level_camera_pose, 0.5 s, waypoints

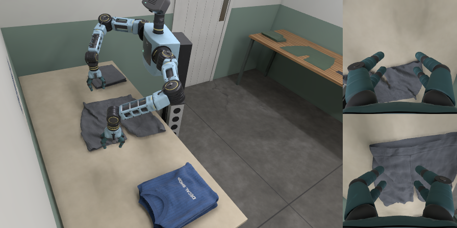R -404 976 1390, 9 99 -7, 93 -6 37, 63, tips 19 -40 131, 19 39 131, -19 40 131, -19 -39 131. L -204 977 881, -8 99 8, -97 -6 -25, 63, tips 19 39 131, 19 -40 131, -19 -39 131, -19 39 131. Base. Camera 1148, 7 64 77, 99 -12 0
R399744598509599493593494537063t500500500i500500500m500500500r500500500 L449744470492599508403494475063t500500500i500500500m500500500r500500500 B500500500

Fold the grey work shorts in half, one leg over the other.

R390756595505600496591497542048t500508500i500493500m500492500r500507500 L431756482495600504407496464047t500493500i500508500m500507500r500493500
